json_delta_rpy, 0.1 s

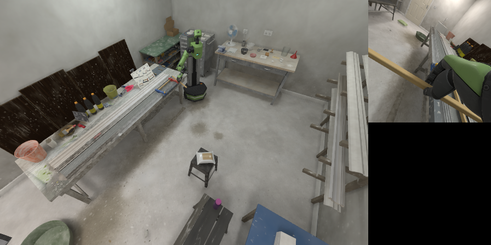R 516 -490 867, 7 -17 -98, 44 -88 18, 7, tips 15 35 125, 21 56 126, 4 57 125, -13 56 122. Base. Camera 2620 -1065 2388, -62 18 -76, 32 95 -4

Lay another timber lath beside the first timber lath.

{"arm": {"position": {"x": -4.3, "y": -13.2, "z": -1.8}, "rotation": {"roll": 0.7, "pitch": -0.3, "yaw": -4.0}, "grip": 0.00}}
